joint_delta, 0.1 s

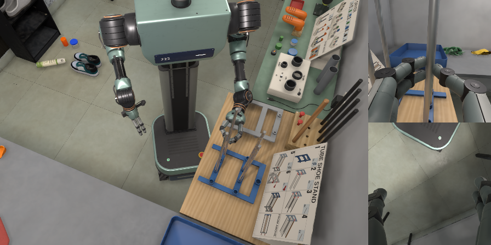R joints -53 10 130 7 -76 -23, 133 -262 58, 0 1 -100, 87 49 1, 126, tips 0 -75 146, 12 74 147, -12 74 147. L joints -42 9 110 -45 34 137, 364 159 205, 87 -50 1, -50 -87 0, 6, tips 0 11 145, 12 -11 146, -12 -12 146. Torso joints 817. Base. Camera 858 -111 1334, -47 7 -88, 15 99 0

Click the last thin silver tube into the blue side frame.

R500498500499500499500t500500500i500500500m500500500 L529459484427503542494t500477487i500521490m500519491 B500500500
